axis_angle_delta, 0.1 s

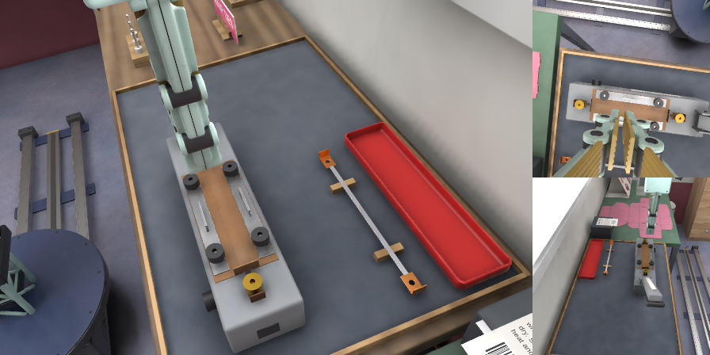R 575 -468 983, 0 0 -100, 0 100 0, 6. Camera 562 -781 1245, 16 67 -72, 94 -33 -11

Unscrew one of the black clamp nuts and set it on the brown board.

position: 0.0 0.0 0.0; rotation: 0.43 -0.60 0.68 0.3; gripper: 0.8
